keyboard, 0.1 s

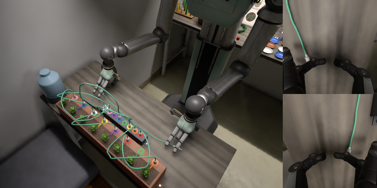R -183 831 759, -5 100 -5, -67 -8 -74, 17, tips 0 -18 129, 23 103 129, 0 17 131, -23 101 131. L 203 834 442, -5 100 -4, 69 6 72, 17, tips 0 18 129, 23 -102 130, 0 -16 130, -23 -103 129. Base. Camera 855, 0 76 64, 100 0 0

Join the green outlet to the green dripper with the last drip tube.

R> a11 r1 s11 k1 j1 x1 L> a13 r1 s13 k1 j1
